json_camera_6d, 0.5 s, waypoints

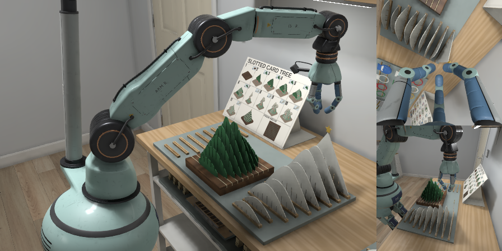R 408 -54 1216, 5 90 44, 86 -26 43, 18, tips 0 -17 146, 15 8 147, -15 8 147. Base. Camera 797, -5 -90 -43
{"arm": {"position": [0.408, -0.054, 1.216], "rotation": [-0.502, -0.355, 0.789, 0.863, -0.262, 0.431], "gripper": 0.018, "thumb": [0.000, -0.017, 0.146], "index": [0.015, 0.008, 0.147], "middle": [-0.015, 0.008, 0.147]}, "base": [0.000, 0.000, 0.000]}

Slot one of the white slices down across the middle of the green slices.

{"arm": {"position": [0.443, -0.030, 1.244], "rotation": [-0.502, -0.355, 0.789, 0.863, -0.261, 0.433], "gripper": 0.019, "thumb": [0.000, -0.017, 0.146], "index": [0.015, 0.008, 0.147], "middle": [-0.016, 0.008, 0.147]}, "base": [0.000, 0.000, 0.000]}
